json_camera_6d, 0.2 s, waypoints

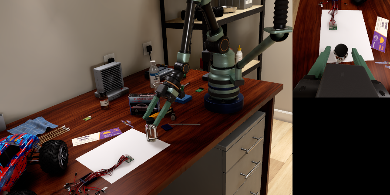R 19 83 1085, -51 85 -12, -60 -25 76, 56. Camera 579, -10 -92 -38
{"arm": {"position": [0.019, 0.083, 1.085], "rotation": [-0.617, -0.456, -0.641, -0.601, -0.253, 0.758], "gripper": 0.056}}

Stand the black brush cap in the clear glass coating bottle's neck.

{"arm": {"position": [0.019, 0.081, 1.085], "rotation": [-0.618, -0.454, -0.642, -0.602, -0.252, 0.758], "gripper": 0.056}}
